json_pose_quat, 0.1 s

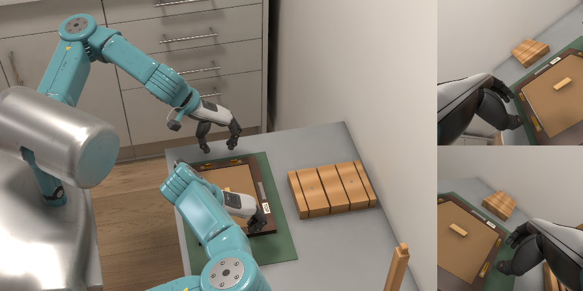R 492 19 61, 1 11 -99, 99 -14 -1, 41, tips 15 18 124, 21 75 125, 4 75 125. L 508 256 61, -1 -10 -99, -100 0 1, 42, tips 15 -18 124, 21 -75 125, 4 -75 125. Base. Camera 306 -767 1176, 13 67 -73, 97 -24 -4
{"right": {"position": [0.492, 0.019, 0.061], "rotation": [0.039, -0.753, -0.656, -0.038], "gripper": 0.041, "thumb": [0.015, 0.018, 0.124], "index": [0.021, 0.075, 0.125], "middle": [0.004, 0.075, 0.125]}, "left": {"position": [0.508, 0.256, 0.061], "rotation": [0.039, 0.706, -0.706, 0.033], "gripper": 0.042, "thumb": [0.015, -0.018, 0.124], "index": [0.021, -0.075, 0.125], "middle": [0.004, -0.075, 0.125]}, "base": [0.000, 0.000, 0.000]}

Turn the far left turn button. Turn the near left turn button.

{"right": {"position": [0.492, 0.020, 0.052], "middle": [0.004, 0.074, 0.125]}, "left": {"position": [0.508, 0.255, 0.051]}}
